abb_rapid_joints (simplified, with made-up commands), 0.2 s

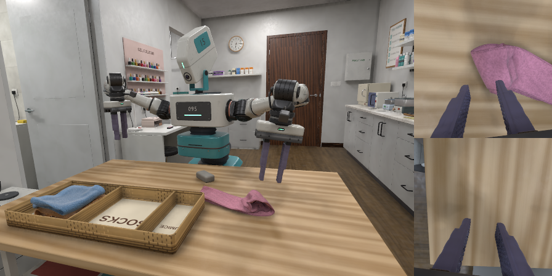R joints 132 53 -111 109 -63 95 -40, 400 -250 943, 0 0 -100, 100 5 0, 39. L joints 118 60 -117 66 -69 90 25, 516 469 877, 5 -14 -99, 36 -92 15, 41. Torso joints 214. Base. Camera 1221 607 1137, -88 -43 -19, -44 90 -3
T_ROB_R: MoveAbsJ [131.6,52.8,-110.7,109.1,-62.9,95.0,-40.1], v10, fine, tool0;
T_ROB_R: g_MoveTo 39.4;
T_ROB_L: MoveAbsJ [118.0,60.5,-116.7,66.4,-69.1,90.2,24.6], v10, fine, tool0;
T_ROB_L: g_MoveTo 41.1;
Set_torso [213.5];
Set_base [0.0,0.0,0.0];

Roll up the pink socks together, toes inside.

T_ROB_R: MoveAbsJ [131.6,52.7,-110.7,109.1,-62.9,95.0,-40.1], v10, fine, tool0;
T_ROB_L: MoveAbsJ [117.1,60.5,-116.5,66.2,-68.6,89.3,24.2], v30, fine, tool0;
Set_base [0.0,0.1,0.0];
